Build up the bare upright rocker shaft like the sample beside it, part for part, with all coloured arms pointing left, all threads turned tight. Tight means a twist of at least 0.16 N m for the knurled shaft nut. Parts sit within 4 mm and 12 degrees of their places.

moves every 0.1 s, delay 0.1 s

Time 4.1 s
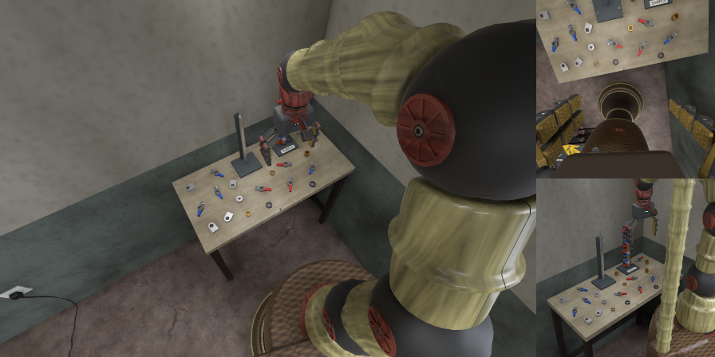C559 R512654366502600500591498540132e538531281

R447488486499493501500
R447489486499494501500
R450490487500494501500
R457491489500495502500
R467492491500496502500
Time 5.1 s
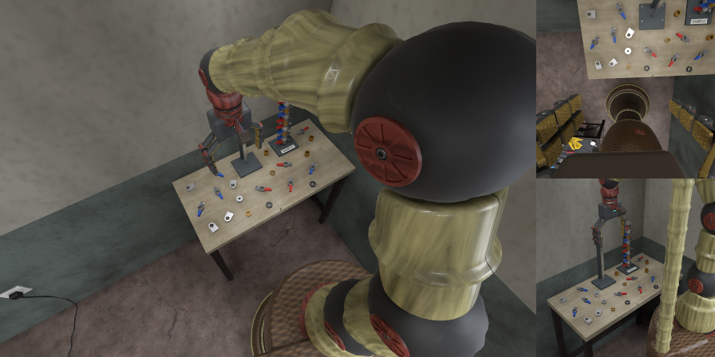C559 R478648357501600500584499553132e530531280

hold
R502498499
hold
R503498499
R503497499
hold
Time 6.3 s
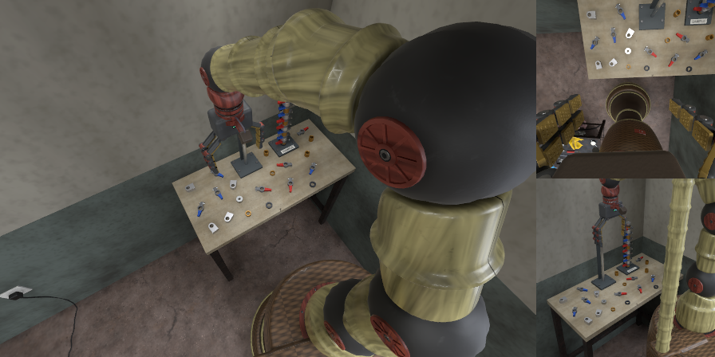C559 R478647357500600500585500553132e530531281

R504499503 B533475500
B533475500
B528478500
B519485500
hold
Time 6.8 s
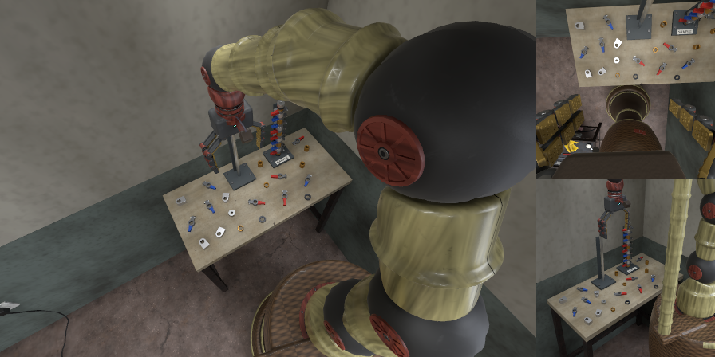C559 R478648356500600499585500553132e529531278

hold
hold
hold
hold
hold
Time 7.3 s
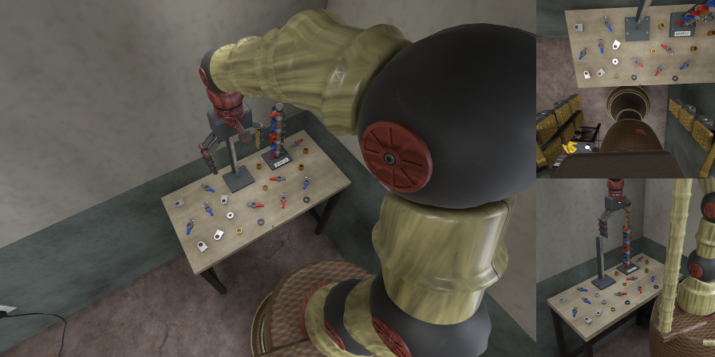C559 R478647357500600500585500553132e530531280

hold
hold
hold
hold
hold
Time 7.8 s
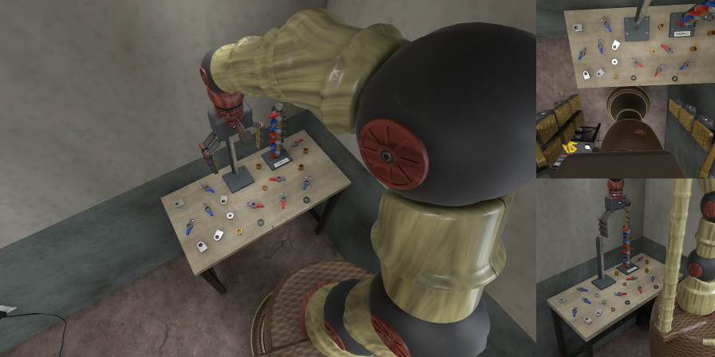C559 R478647357500600500585500553132e530531279

R502500500
R502503499e498506503
R501508499e498511503
R501513498e498517503
R501517499e498520503
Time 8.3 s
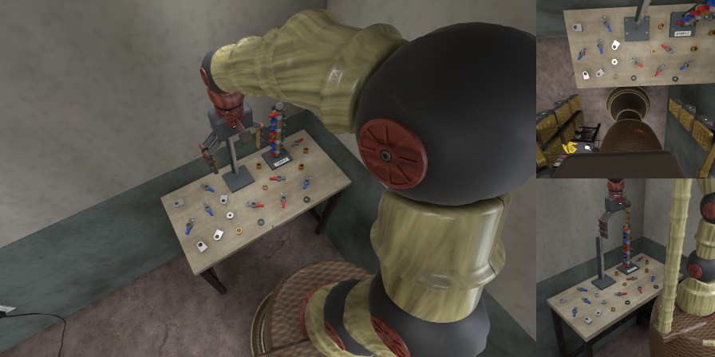C559 R478647357500600500585500553132e530531280

R502522499e498523503
R502526499e497524505
R502526499e497524505
R501522499e498523504
R501520499e498523503
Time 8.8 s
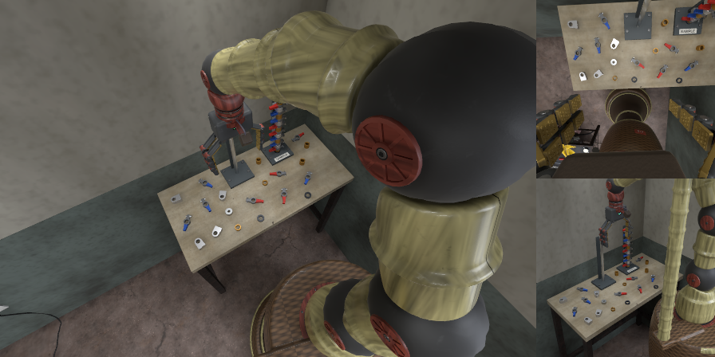C559 R478649357500600500585500553132e529531280

R501520499e498523503
R502520499e498523503
R502520500e498523503
R501519500e499523502
R501521499e498524503
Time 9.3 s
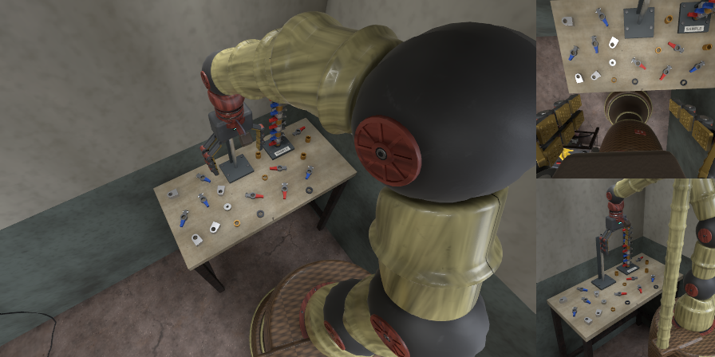C559 R478649357500600500585500553132e529531280

R501520499e498523502
R501521499e498523503
R501520499e498523502
R502521499e498523503
R502519499e499522502
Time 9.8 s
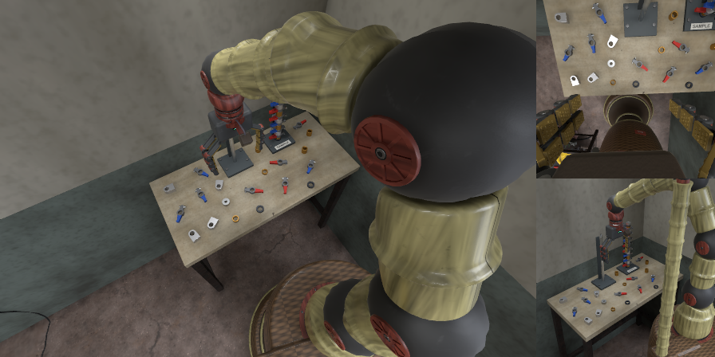C559 R478649357500600500585500553132e529531280

R501520499e498522503
R501519499e498522503
R501519500e498522503
R501518500e499522502
R501520499e498523503
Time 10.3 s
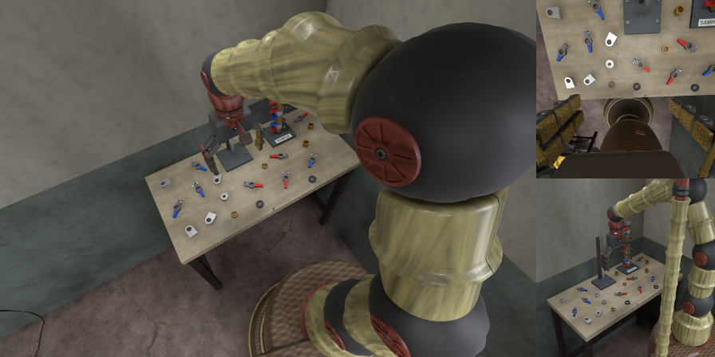C559 R478649357500600500585500553132e529531280

R501520499e498522502
R502520499e498522503
R502519499e498522503
R501519499e499522502
R501516499e499522501
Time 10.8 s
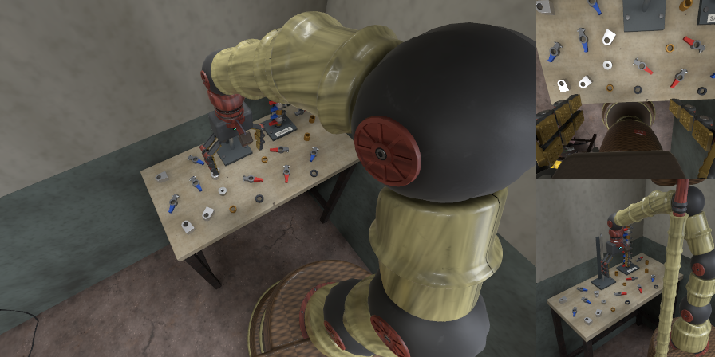C559 R478649357500600500585500553132e529531280

R501511500e500519500
R501505500e499512501
hold
hold
hold
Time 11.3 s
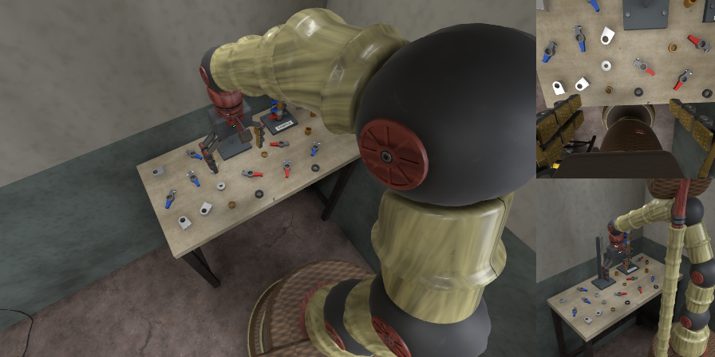C559 R478647357500600500585500553132e530531280

hold
hold
R502497499
R504497498500500500460
R510509496500500500460
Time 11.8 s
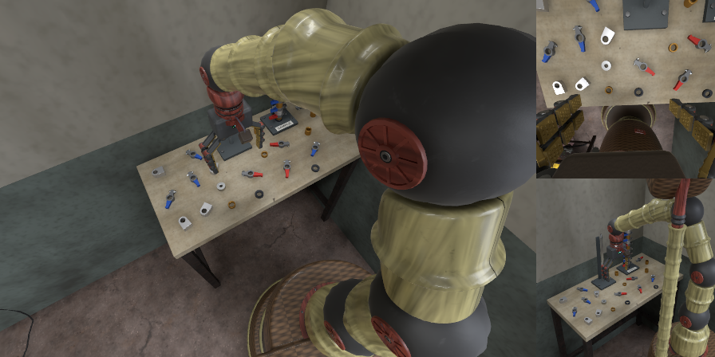C559 R478647357500600500585500553132e530531280

R516527493500500500460
R524546491
R528554491
R528556492
R524551494501501500460
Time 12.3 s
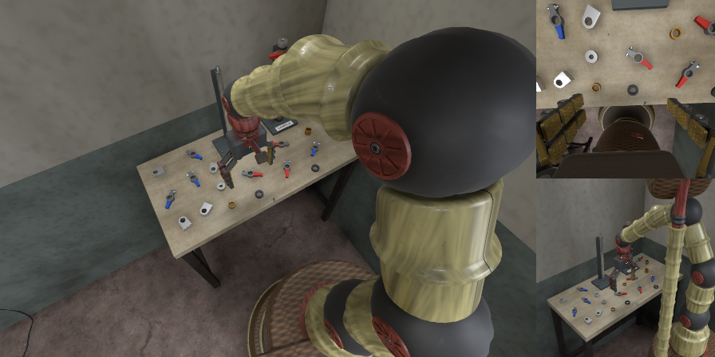C559 R488665354500600499585500553123e530533282

R515540497501501500460
R507528499501500500460
R502514500501500500460
R501504499501500500460
R501498499501500501464
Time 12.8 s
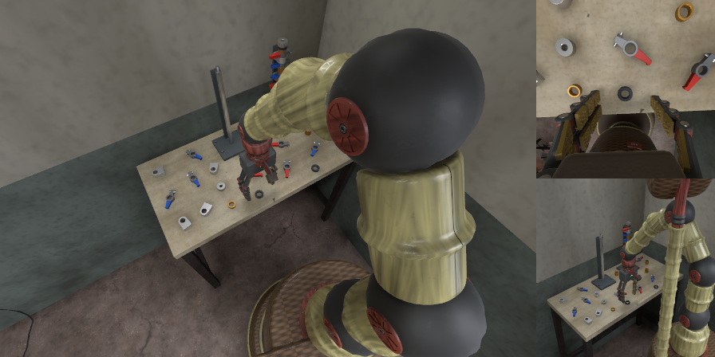C559 R492682353500600500585500553078e527537290

R501498499
R501499500500500500500
hold
hold
hold
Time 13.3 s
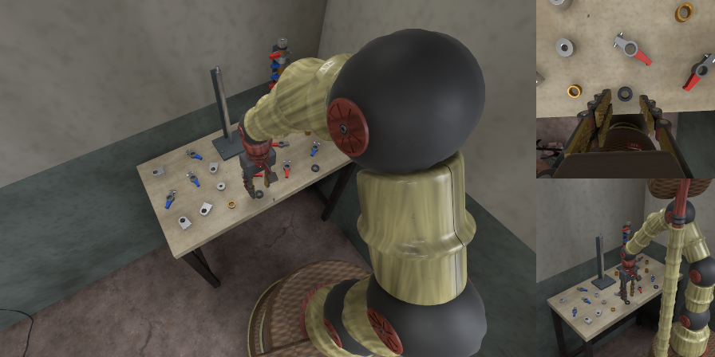C559 R492682353500600500585500553047e527537290

R501498499
hold
hold
R500498500
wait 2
R501499499
hold
R501500499
R501505500
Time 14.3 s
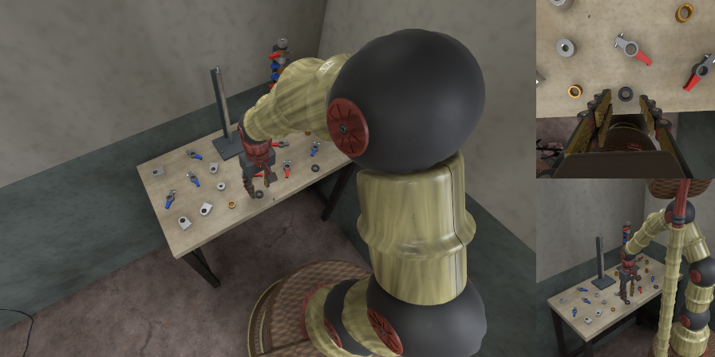C559 R492681353500600500585500553047e527537290

R501511500
R501514499
R501513499
R501510499
R501507500
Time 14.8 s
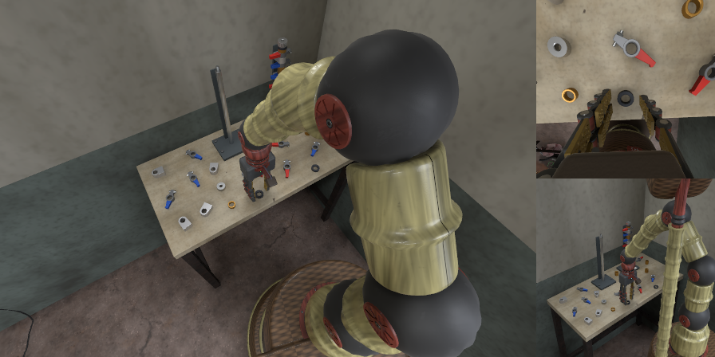C559 R492687353500600500585500553047e525539293

R501503500
hold
hold
R501499499
R501501499
R501502499
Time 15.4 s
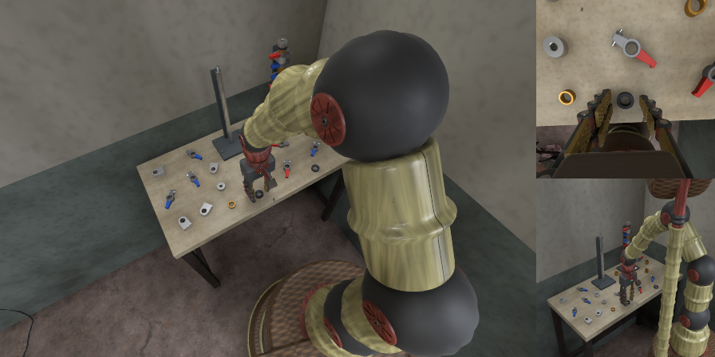C559 R492689353500600500585500553047e524540294

R501503499
R501503499
R501503499
R501498499
hold
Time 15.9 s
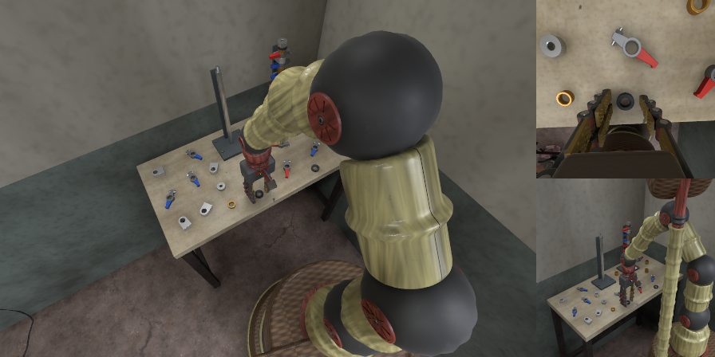C559 R492691353500600500585500553047e524541296

hold
R501499500
hold
hold
R501498499500500500471
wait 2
R501498499
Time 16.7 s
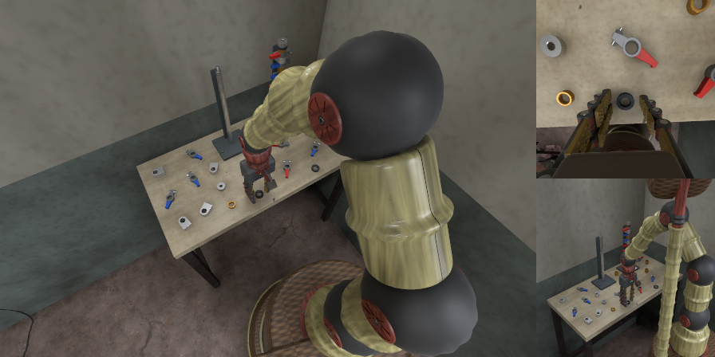C559 R492690353500600500585500553046e524540295

hold
R501498499
hold
hold
hold
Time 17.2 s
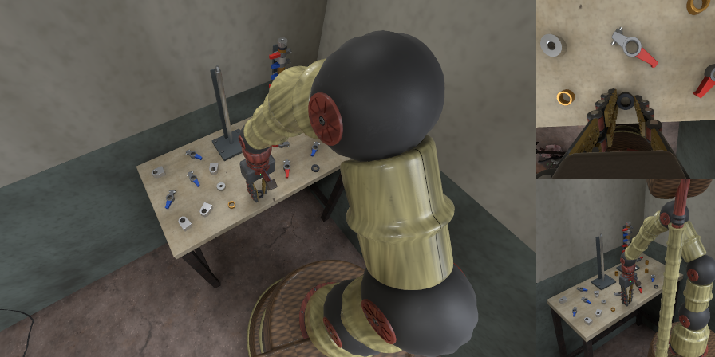C559 R492690353500600500585500553028e524540295

hold
R501485500
R500469501
R494451505
R487443511
R479440518
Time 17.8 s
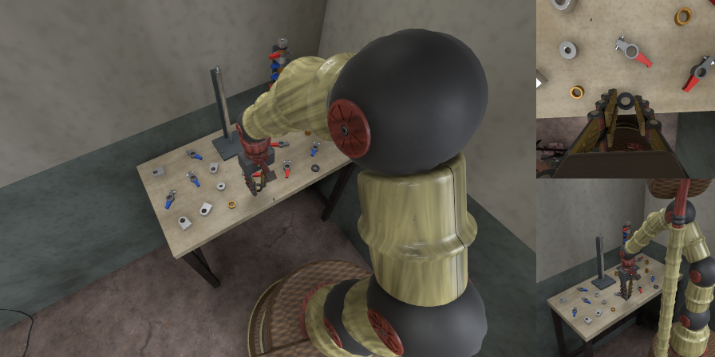C559 R491677354500600501585500553027e527537289

R475442523
R473443526
R473444528500500501500
R473444529
R472445529
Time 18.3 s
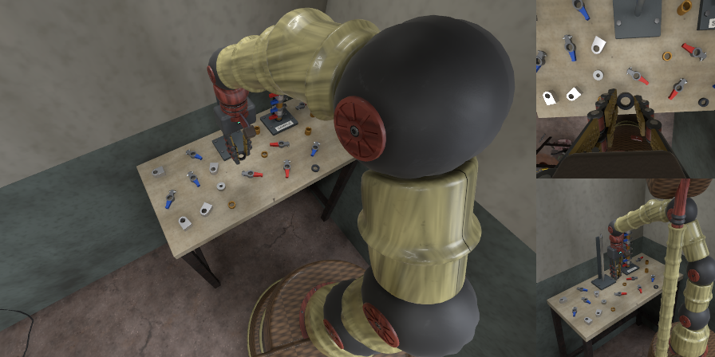C559 R478649366500600500585500553027e527533286

R472445530
R473446531
R474446532
R475446532
R476447532
